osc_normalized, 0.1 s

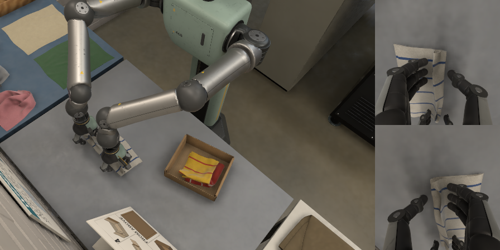R 627 -124 30, 0 0 -100, -99 15 0, 40, tips 0 -30 145, 23 28 147, 0 28 146, -23 28 147. L 641 47 32, 0 0 -100, 99 -15 0, 40, tips 0 30 145, 23 -28 147, 0 -28 146, -23 -28 147. Base. Camera 903 499 1202, -44 -26 -86, -62 78 8

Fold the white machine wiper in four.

[0.000, 0.000, 0.006, 0.007, 0.008, 0.000, 0.38, 0.000, 0.012, -0.001, 0.000, -0.016, 0.000, 0.000, -0.010, 0.000, 0.000, -0.013, 0.000, 0.001, -0.001, 0.006, 0.007, 0.008, 0.000, 0.38, 0.000, -0.010, 0.000, 0.000, 0.013, 0.000, 0.000, 0.007, -0.003, 0.000, 0.010, 0.000, 0.000, 0.000, 0.000]
